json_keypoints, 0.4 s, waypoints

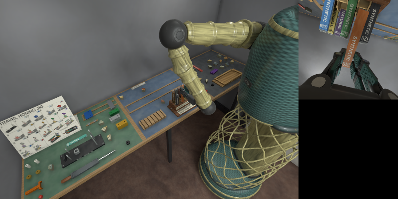R 448 -233 225, 40 -91 -12, 91 41 0, 24. Base. Camera 663 552 954, 4 -71 -71, -99 6 -11
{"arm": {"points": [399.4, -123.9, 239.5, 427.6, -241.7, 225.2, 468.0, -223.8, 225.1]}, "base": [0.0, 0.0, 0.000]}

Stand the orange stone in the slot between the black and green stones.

{"arm": {"points": [393.5, -132.3, 192.6, 432.7, -246.7, 202.1, 464.9, -229.9, 202.0]}, "base": [-0.5, 0.0, 0.001]}
